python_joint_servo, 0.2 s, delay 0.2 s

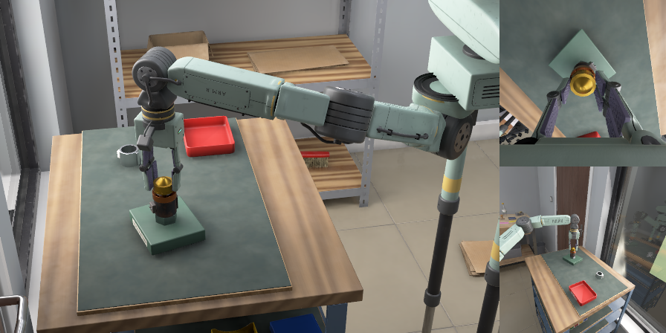R joints -38 116 95 66 64 97 -91, 832 29 142, 0 0 -100, 88 -47 0, 41. Torso joints 618. Camera 908 1345 985, -16 -83 -53, -98 19 0
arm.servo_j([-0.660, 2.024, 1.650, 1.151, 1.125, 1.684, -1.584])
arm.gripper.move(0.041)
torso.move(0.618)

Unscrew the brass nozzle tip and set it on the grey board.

arm.servo_j([-0.657, 2.047, 1.688, 1.151, 1.090, 1.663, -2.493])
arm.gripper.move(0.032)
